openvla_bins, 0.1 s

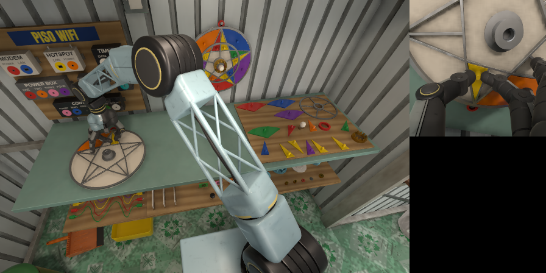R -439 10 913, -4 67 74, -89 31 -32, 7, tips 0 -15 175, 30 95 177, 0 14 177, -30 95 177. Base. Camera 723, 0 -66 -75

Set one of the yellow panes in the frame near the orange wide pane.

128 128 128 128 128 128 13 128 127 129 128 128 128 128 128 128 128 128 128 128 128 128
